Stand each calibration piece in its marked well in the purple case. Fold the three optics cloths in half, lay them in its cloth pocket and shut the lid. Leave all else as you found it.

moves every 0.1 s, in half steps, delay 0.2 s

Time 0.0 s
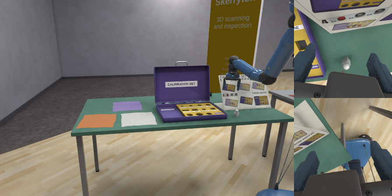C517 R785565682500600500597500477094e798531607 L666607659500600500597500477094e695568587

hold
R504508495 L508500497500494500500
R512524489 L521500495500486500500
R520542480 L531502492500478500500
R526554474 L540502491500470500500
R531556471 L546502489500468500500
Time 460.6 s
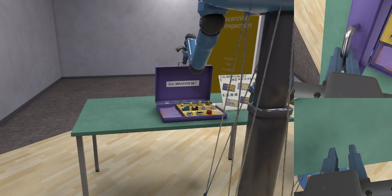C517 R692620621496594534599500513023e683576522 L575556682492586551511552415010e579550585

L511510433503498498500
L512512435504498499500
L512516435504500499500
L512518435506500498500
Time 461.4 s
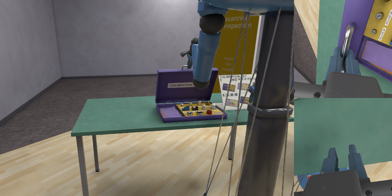C517 R692620621496594534599500513023e683576522 L579561653491581559510559420010e581568560

L512530447
L512528455503500498500
L510526466503500498500
L509520474503500498500
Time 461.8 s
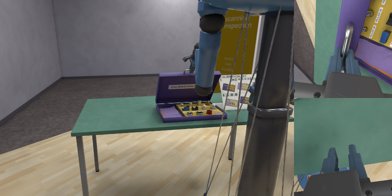C517 R692620620496594534599500513023e683576522 L581567640490578562510563423010e580574544

L507514485
hold
hold
hold
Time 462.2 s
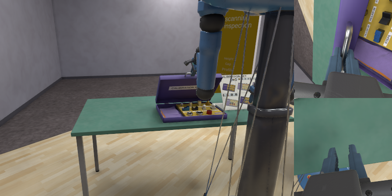C517 R692620620496594534599500513023e683576522 L582571633490576564510565424010e580576534

L507508495
L510518486500502497500
L511526477502502496500
L511532470503502498500
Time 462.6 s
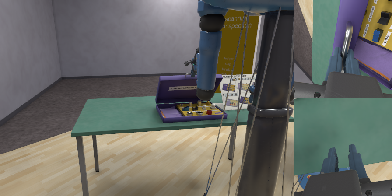C517 R692620621496594534599500513023e683576522 L582572632490576564510565424010e580576533

L512538465503500498500
L512544462504500499500
L512546462506500498500
L513548464506502498500
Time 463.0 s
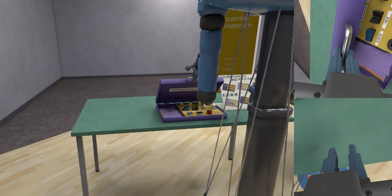C517 R692620620496594534599500513023e683576522 L583578624491574566510567426010e578577521

L513550466504502499500
L513552466504500499500
L512552469504500499500
L514554471504502499500
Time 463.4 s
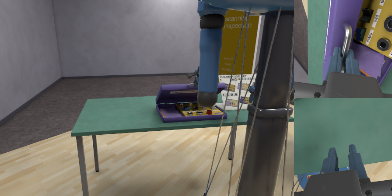C517 R692620620496594534599500513023e683576522 L584588615490571570510570429010e574576504

L512556472506502498500
L511556475506500498500
L513556476504500499500
L512556479504502499500
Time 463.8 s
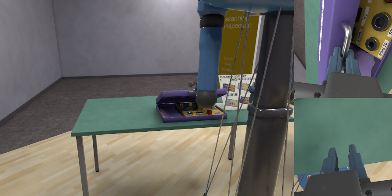C517 R692620620496594534599500513023e683576522 L585599608490568573509573433010e569572491

L512556482504502499500
L511556485504500499500
L511552487504500499500
L510548490504502499500
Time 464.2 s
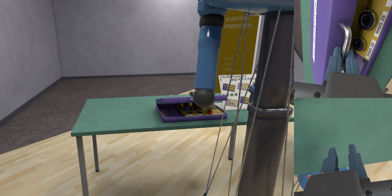C517 R692620620496594534599500513023e683576522 L586611602490565575509576435010e564569484

L510544493504502499500
L511542495
L509536496502502499500
L509530499503502500500
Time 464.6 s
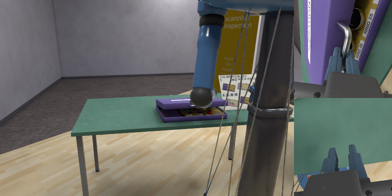C517 R692620620496594534599500513023e683576522 L587621599489563577509578438010e561568483

L509526499
L508522501502502499500
hold
L508504504
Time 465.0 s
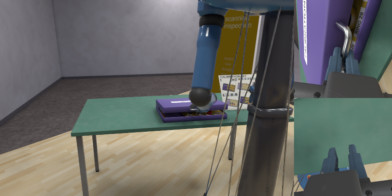C517 R692620620496594534599500513023e683576522 L587628598489561578509579439010e560568484

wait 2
L508504504
L508508504503502500500
L509510506
L509510506
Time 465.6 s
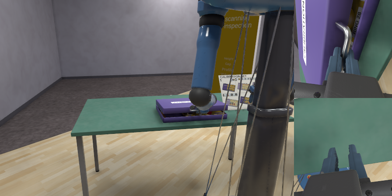C517 R692620620496594534599500513023e683576522 L587629598489561578509579440010e560568484

L508510504
L508510504
L508512504503502500500
L508510504
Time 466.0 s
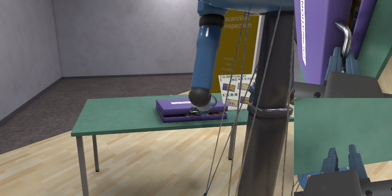C517 R692620620496594534599500513023e683576522 L587631598489560579508580441010e560568484

L509508506
L509508506
L509508506
L509508506
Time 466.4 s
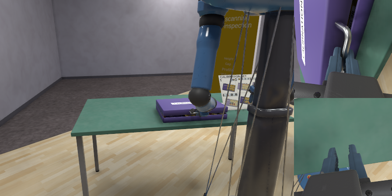C517 R692620620496594534599500513023e683576522 L587633597489559580508581442010e560568485

L509508506
L507506507
L507504507
L507506507503502500500
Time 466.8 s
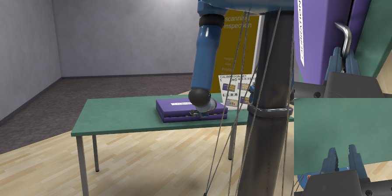C517 R692620620496594534599500513023e683576522 L587635597489559580508581441010e560568485

L507506507
L509506506
L509506506
L509506506
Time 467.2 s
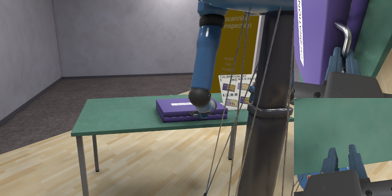C517 R692620620496594534599500513023e683576522 L587636597489558581508581442010e560569486

L501500502500500500500
hold
hold
hold
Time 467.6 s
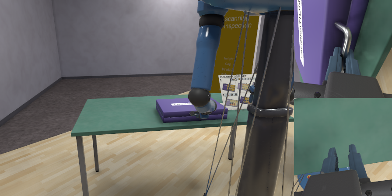C517 R692620620496594534599500512023e683576522 L587637597489558581508581443010e560569486

hold
hold
L503500500500500500518
hold
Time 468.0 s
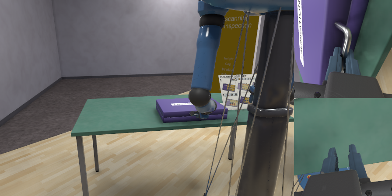C517 R692620620496594534599500513023e683576522 L587637597489558581508581442010e560569486

hold
hold
hold
hold
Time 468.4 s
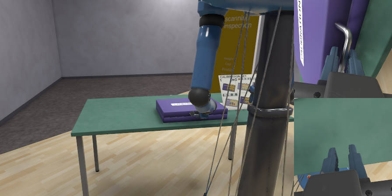C517 R692620621496594534599500513023e683576522 L587636597489558581508581443027e560569486

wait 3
L498496494
L500490486498500501503
L502484479496502501500
L503480476490500500508
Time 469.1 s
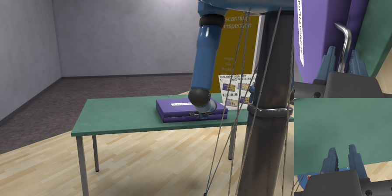C517 R692620621496594534599500513023e683576522 L587636597489558581508581442028e559568486

L499474474484500499500
R500500500500500500540 L493468476480500497540
R500500500500500500540 L476462487480500497534
R502500499500500500540 L463454499480500497500
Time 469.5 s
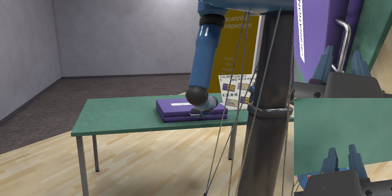C517 R692620620496594534599500513023e683576522 L587632592489564576508577437036e556566482

R502498499500500500540 L455448505482500498500
R501498502500500500540 L449444507482500498500
R501500502500500500538 L449444507483500497500
L453446506483502497500
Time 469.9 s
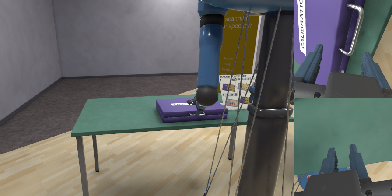C517 R692620620496594534599500513032e683576522 L580622590491575566510566426070e567565475

L456452507487502499500
L462460505490500500500
L471468504493498500500
L478474503493500500500
